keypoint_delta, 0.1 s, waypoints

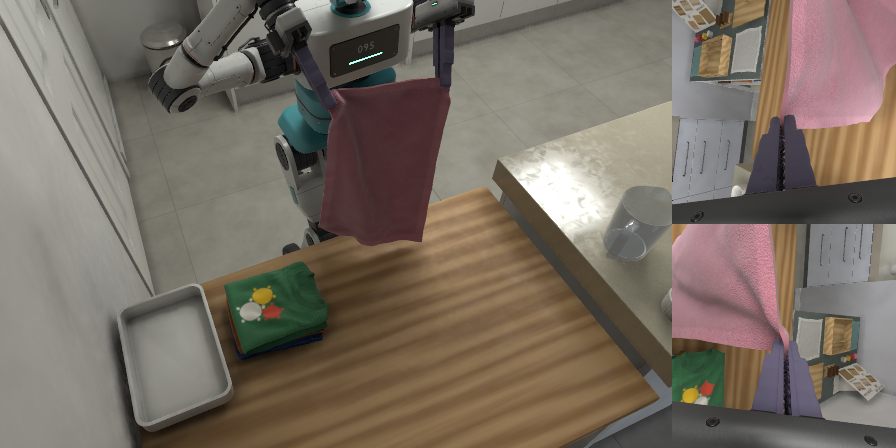R -28 641 813, 47 67 -58, 18 -71 -68, 3. L 207 676 921, -1 68 -73, -53 62 58, 3. Base. Camera 1952, -2 78 63, 100 2 0

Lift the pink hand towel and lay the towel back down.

R498500508491501495488508500 L490475503521496497515500502 B500500500
